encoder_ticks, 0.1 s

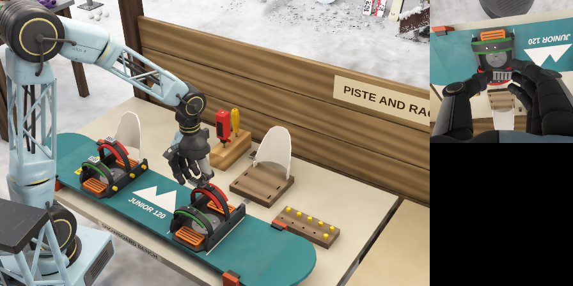R joints 22 8 -13 128 3 44 -101, 443 -255 244, 0 1 -100, 44 90 1, 38, tips 0 -30 175, 30 25 177, 0 31 178, -30 26 177. Torso joints 544. Base. Camera -652 -810 1239, 75 33 -58, 36 -93 -6
2297,2139,1903,3508,2081,2550,904,38,0,-30,175,30,25,177,0,31,178,-30,26,177,544,0,0,2048

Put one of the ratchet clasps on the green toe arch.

2329,2119,1895,3559,2075,2525,788,23,0,-26,174,30,26,177,0,24,176,-30,27,177,544,0,0,2048
